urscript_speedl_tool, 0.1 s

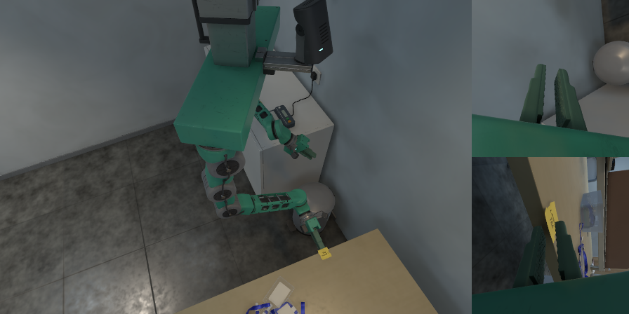R 264 1292 394, 36 31 -88, 11 -95 -29, 16. L 262 1103 763, 74 65 -20, -62 76 17, 14. Base. Camera 2047, -8 81 58, 100 9 0

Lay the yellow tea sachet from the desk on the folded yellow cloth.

speedl(in_tool([0.001, 0.002, 0.020, 0.00, 0.00, 0.00]), a=5) # right
rq_move(255) # right
speedl(in_tool([0.000, 0.000, 0.000, 0.00, 0.00, 0.00]), a=5) # left
rq_move(220) # left
set_base([0.000, 0.000, 0.00])
